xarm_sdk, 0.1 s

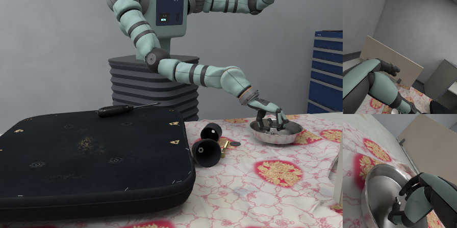R 673 -236 24, 23 0 -97, 97 1 23, 10, tips 14 23 90, 14 55 91, 5 37 60. L 575 74 477, -12 -95 -30, -99 12 2, 81, tips 13 10 103, 18 -89 104, 3 -89 105. Camera 983 -1083 354, -61 73 -29, 77 63 -4
right.set_servo_cartesian([673.2, -235.6, 24.4, 166.9, 0.3, 90.6])
right.set_gripper_position(109)
right.move_thumb(14.3, 23.1, 90.1)
right.move_index(14.5, 55.3, 91.2)
right.move_middle(5.3, 36.6, 59.6)
left.set_servo_cartesian([575.0, 74.1, 477.2, 175.4, -72.8, -92.7])
left.set_gripper_position(850)
left.move_thumb(12.7, 10.3, 103.3)
left.move_index(17.8, -89.0, 104.3)
left.move_middle(3.4, -89.5, 105.3)

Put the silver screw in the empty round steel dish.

right.set_servo_cartesian([673.0, -235.3, 38.5, 167.0, 0.2, 90.6])
right.set_gripper_position(240)
right.move_thumb(13.3, 13.1, 90.1)
right.move_index(13.5, 65.3, 91.2)
right.move_middle(5.4, 36.3, 62.2)
left.set_servo_cartesian([575.7, 73.9, 476.5, 175.2, -72.7, -92.5])
